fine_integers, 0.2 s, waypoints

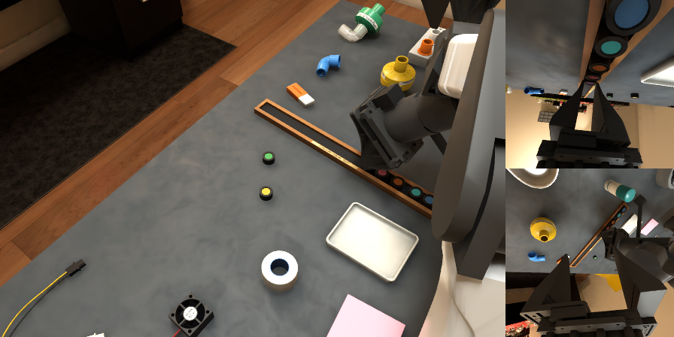R 255 -217 184, 2 42 -91, -71 64 28, 75. L 268 -61 27, 63 -3 -77, 8 100 3, 20. Camera 139 364 531, 42 -47 -78, -78 -62 -5
25527,-21701,18387,-11085,26781,5826,7500,26798,-6067,2653,1035,24532,-24,1985

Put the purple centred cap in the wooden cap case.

25500,-21698,18345,-10941,26864,5786,7500,26797,-6049,2655,1131,24476,-130,3085
